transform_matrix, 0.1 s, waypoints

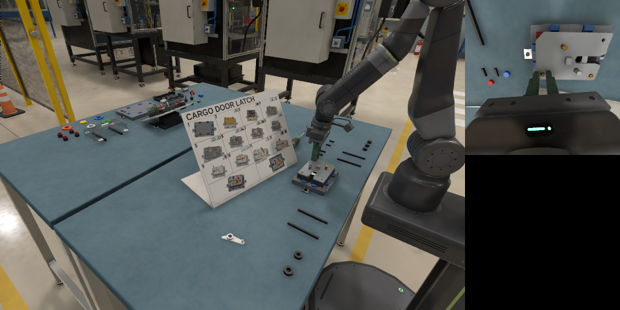R 384 43 60, 0 0 -100, -10 99 0, 14. Base. Camera 141 887 553, 51 -69 -52, -80 -60 2
matrix: -0.995 -0.101 0.000 0.384 -0.101 0.995 -0.005 0.043 0.000 -0.005 -1.000 0.060; gripper: 0.014
base: 0.000 0.000 0.000

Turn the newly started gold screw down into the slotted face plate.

matrix: -0.995 -0.105 0.000 0.384 -0.105 0.995 -0.004 0.042 0.000 -0.004 -1.000 0.060
